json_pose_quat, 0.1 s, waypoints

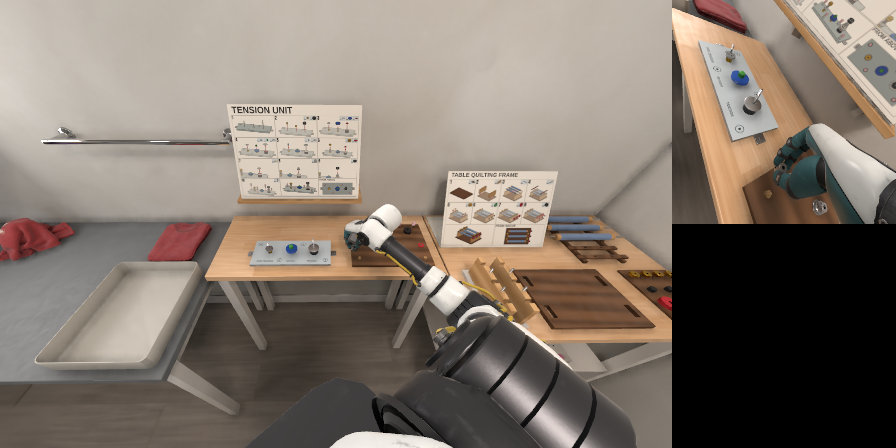R 467 -440 873, 0 0 -100, 100 0 0, 4, tips 15 37 124, 24 56 125, 6 57 125, -10 42 56, -22 41 51. Base. Head -37 41. Camera 68 -56 1483, 59 -45 -67, -60 -80 1
{"arm": {"position": [0.467, -0.440, 0.873], "rotation": [0.001, -0.706, -0.708, 0.000], "gripper": 0.004, "thumb": [0.015, 0.037, 0.124], "index": [0.024, 0.056, 0.125], "middle": [0.006, 0.057, 0.125], "ring": [-0.010, 0.042, 0.056], "little": [-0.022, 0.041, 0.051]}, "base": [0.000, 0.000, 0.000], "head": [-0.642, 0.719]}

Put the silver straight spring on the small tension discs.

{"arm": {"position": [0.515, -0.376, 0.903], "rotation": [-0.001, -0.702, -0.712, -0.002], "gripper": 0.000, "thumb": [0.017, 0.050, 0.121], "index": [0.023, 0.050, 0.123], "middle": [0.006, 0.053, 0.124], "ring": [-0.010, 0.043, 0.056], "little": [-0.021, 0.040, 0.052]}, "head": [-0.638, 0.720]}
